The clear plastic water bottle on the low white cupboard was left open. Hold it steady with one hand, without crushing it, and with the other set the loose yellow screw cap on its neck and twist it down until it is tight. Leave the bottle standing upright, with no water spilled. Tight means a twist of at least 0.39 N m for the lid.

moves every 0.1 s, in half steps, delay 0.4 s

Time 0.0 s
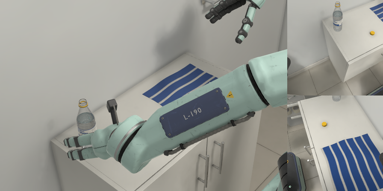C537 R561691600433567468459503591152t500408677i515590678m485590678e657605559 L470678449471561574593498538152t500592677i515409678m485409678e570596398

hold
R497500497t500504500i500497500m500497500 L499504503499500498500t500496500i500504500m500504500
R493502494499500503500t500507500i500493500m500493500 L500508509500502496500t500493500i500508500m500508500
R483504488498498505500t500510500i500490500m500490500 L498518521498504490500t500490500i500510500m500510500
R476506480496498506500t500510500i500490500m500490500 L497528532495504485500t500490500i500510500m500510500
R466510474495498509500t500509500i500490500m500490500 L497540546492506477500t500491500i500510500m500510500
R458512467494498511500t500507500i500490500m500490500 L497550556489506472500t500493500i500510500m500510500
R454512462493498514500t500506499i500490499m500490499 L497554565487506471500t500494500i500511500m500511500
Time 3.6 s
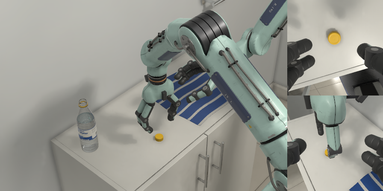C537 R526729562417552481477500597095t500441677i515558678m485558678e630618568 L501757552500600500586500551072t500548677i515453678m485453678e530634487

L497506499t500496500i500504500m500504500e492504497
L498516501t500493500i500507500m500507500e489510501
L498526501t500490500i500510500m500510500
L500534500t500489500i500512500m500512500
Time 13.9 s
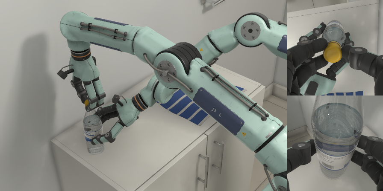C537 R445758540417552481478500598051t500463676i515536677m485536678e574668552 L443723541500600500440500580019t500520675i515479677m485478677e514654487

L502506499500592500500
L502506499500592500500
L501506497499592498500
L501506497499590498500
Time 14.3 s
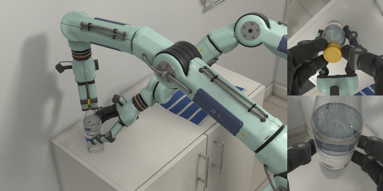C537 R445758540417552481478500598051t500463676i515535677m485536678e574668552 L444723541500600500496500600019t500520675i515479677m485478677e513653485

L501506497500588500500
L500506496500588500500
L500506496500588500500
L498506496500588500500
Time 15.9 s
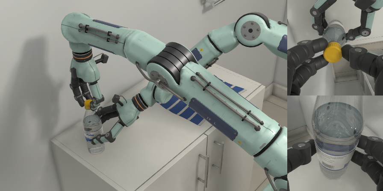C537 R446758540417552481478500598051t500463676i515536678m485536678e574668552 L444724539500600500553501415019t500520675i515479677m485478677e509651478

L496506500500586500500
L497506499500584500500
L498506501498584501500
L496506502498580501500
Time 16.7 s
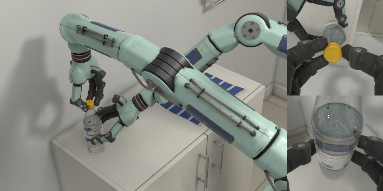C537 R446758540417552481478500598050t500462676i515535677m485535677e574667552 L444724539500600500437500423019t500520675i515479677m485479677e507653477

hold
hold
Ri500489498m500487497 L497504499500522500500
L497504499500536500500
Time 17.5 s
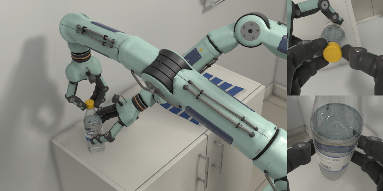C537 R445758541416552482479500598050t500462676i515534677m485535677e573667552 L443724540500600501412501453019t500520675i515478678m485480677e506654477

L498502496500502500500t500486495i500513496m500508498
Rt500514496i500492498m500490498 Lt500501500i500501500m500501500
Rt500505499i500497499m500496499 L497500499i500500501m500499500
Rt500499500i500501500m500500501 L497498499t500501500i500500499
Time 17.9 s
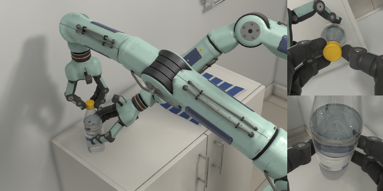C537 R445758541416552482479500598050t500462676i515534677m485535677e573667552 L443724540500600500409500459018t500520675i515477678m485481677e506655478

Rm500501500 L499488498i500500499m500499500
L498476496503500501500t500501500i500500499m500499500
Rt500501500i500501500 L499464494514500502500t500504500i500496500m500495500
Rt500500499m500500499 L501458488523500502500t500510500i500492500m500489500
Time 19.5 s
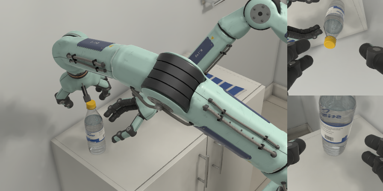C537 R466753545416552481478500598102t500437676i515561678m485561678e583648554 L445705522494586551408515464085t500555677i515447678m485447678e510624422

R537482509 L502490475522500501500
R520490504 L500496487
hold
hold
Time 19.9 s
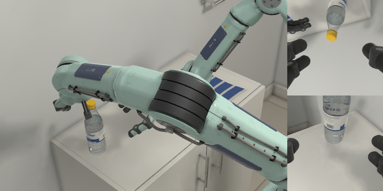C537 R479748548416552481478500598119t500428676i515570678m485570678e590639557 L446701514493572569407520468089t500557677i515445678m485445678e512624406

L500500500
hold
hold
hold
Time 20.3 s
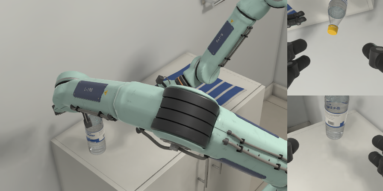C537 R482746549417552481478500598119t500428676i515570678m485570678e592638557 L446700512492567574407522470089t500557677i515445678m485445678e512625402

hold
hold
hold
hold
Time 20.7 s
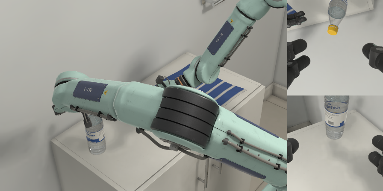C537 R482746549417552481478500597119t500428676i515570678m485570678e592638558 L446700512492567574407522470089t500557677i515445678m485445678e512625402

hold
hold
hold
hold
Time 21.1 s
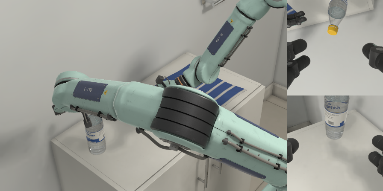C537 R482746548417552481478500597119t500428676i515570678m485570678e592638558 L446700512492567574407523470089t500557677i515445678m485445678e512625402

hold
hold
hold
hold
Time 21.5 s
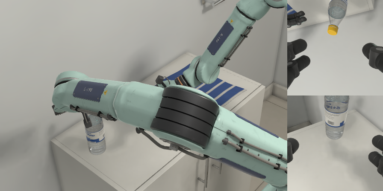C537 R482746548417552481478500597119t500428676i515570678m485570678e592638558 L446700512492567574407523470089t500557677i515445678m485445678e512625402

done
